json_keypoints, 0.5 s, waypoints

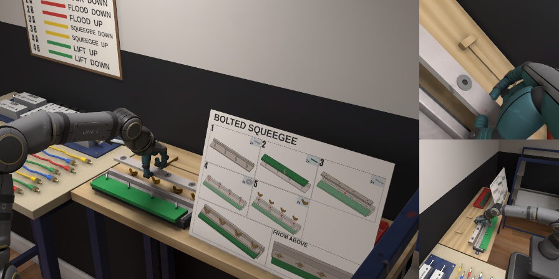R 592 63 59, 0 0 -100, 100 1 0, 14, tips 14 21 91, 14 57 92, 5 38 53. Base. Camera -307 -802 784, 71 54 -45, 60 -80 -2
{"arm": {"points": [591.1, 63.0, 178.6, 574.6, 62.7, 58.5, 608.6, 63.0, 58.6], "thumb": [14.3, 20.8, 90.6], "index": [14.2, 56.9, 91.6], "middle": [5.0, 38.0, 53.0]}, "base": [0.0, 0.0, 0.000]}

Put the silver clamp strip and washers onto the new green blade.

{"arm": {"points": [537.1, 62.5, 176.5, 526.8, 62.1, 56.5, 546.8, 62.3, 56.4], "thumb": [14.9, 30.0, 87.1], "index": [15.4, 47.6, 87.8], "middle": [5.0, 38.0, 52.9]}, "base": [-0.2, 0.1, 0.000]}
